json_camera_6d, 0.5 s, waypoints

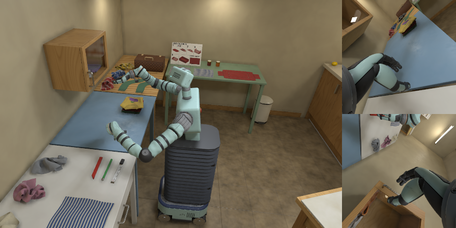R -421 -254 1842, -96 7 26, -19 52 -83, 45, tips 12 11 105, 17 69 105, 3 68 105. L -406 161 1738, -9 76 64, 31 63 -71, 42, tips 12 -12 104, 18 -67 105, 4 -67 105. Base. Camera 1227, 5 -84 -54
{"right": {"position": [-0.421, -0.254, 1.842], "rotation": [0.198, 0.850, 0.489, -0.190, 0.523, -0.831], "gripper": 0.045, "thumb": [0.012, 0.011, 0.105], "index": [0.017, 0.069, 0.105], "middle": [0.003, 0.068, 0.105]}, "left": {"position": [-0.406, 0.161, 1.738], "rotation": [0.946, -0.137, 0.293, 0.311, 0.633, -0.709], "gripper": 0.042, "thumb": [0.012, -0.012, 0.104], "index": [0.018, -0.067, 0.105], "middle": [0.004, -0.067, 0.105]}, "base": [0.000, 0.000, 0.000]}

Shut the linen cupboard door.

{"done": true}
